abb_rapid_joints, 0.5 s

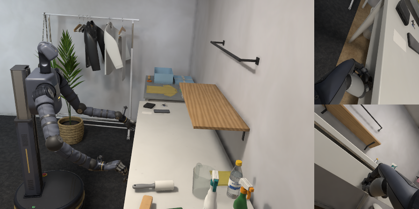R joints 25 54 -74 77 -65 -59 142, 571 -450 20, 75 -22 -62, 60 -17 78, 0, tips 14 40 125, 22 49 125, 4 50 125, -12 51 122, -27 53 109. L joints 29 2 -8 55 -15 -36 148, 739 204 30, 89 -35 -29, -7 -72 69, 16, tips 15 -32 123, 21 -63 124, 3 -64 124, -13 -62 122, -27 -63 110. Torso joints 651. Base. Camera 441 -1902 1042, 19 92 -35, 98 -18 6
T_ROB_R: MoveAbsJ [24.9,54.2,-73.8,76.9,-64.8,-59.4,141.5], vmax, fine, tool0;
T_ROB_R: g_MoveTo 0.0;
T_ROB_R: Set_thumb [14.0,39.8,124.6];
T_ROB_R: Set_index [21.5,49.1,125.2];
T_ROB_R: Set_middle [4.1,49.7,125.2];
T_ROB_R: Set_ring [-12.3,51.3,121.9];
T_ROB_R: Set_little [-27.1,53.2,109.4];
T_ROB_L: MoveAbsJ [29.1,1.8,-7.8,54.6,-15.2,-36.5,148.2], vmax, fine, tool0;
T_ROB_L: g_MoveTo 16.5;
T_ROB_L: Set_thumb [15.2,-32.1,122.7];
T_ROB_L: Set_index [20.7,-62.8,124.1];
T_ROB_L: Set_middle [3.4,-64.4,124.3];
T_ROB_L: Set_ring [-12.9,-61.7,122.0];
T_ROB_L: Set_little [-27.1,-63.4,109.6];
Set_torso [651.2];
Set_base [0.0,0.0,0.0];

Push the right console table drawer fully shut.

T_ROB_R: MoveAbsJ [24.5,51.7,-74.0,72.5,-69.5,-62.6,145.1], vmax, fine, tool0;
T_ROB_R: Set_thumb [13.9,43.7,123.5];
T_ROB_R: Set_index [22.0,50.2,125.2];
T_ROB_R: Set_middle [4.2,50.2,125.0];
T_ROB_R: Set_ring [-12.3,51.2,121.9];
T_ROB_R: Set_little [-27.8,53.7,109.3];
T_ROB_L: MoveAbsJ [29.4,1.9,-8.0,54.2,-14.5,-36.3,147.6], vmax, fine, tool0;
T_ROB_L: g_MoveTo 1.3;
T_ROB_L: Set_thumb [17.2,-55.2,114.7];
T_ROB_L: Set_index [19.8,-52.9,122.1];
T_ROB_L: Set_middle [4.4,-52.4,118.3];
Set_base [0.1,0.1,0.0];
